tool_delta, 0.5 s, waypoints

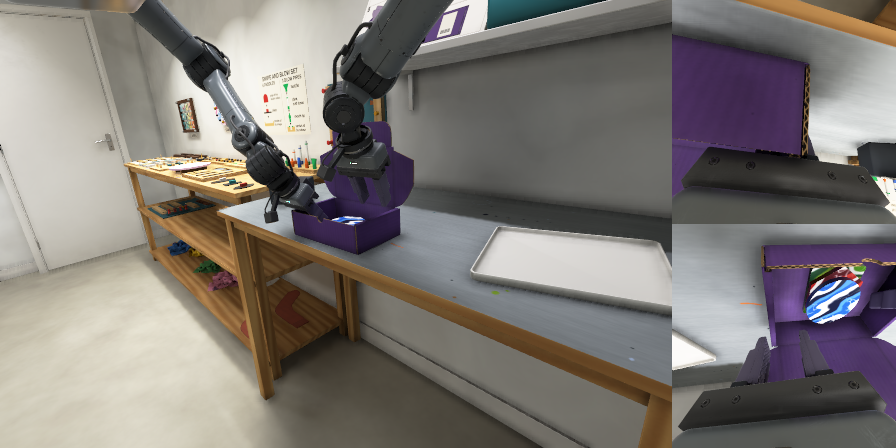R 64 180 713, 25 88 40, -80 -4 60, 42. L -69 260 859, 47 77 44, -68 0 73, 14. Base. Camera 1083, -3 31 95, 100 9 0

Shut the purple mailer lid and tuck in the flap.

R469399493469463459500 L502501506499498500497 B500500500
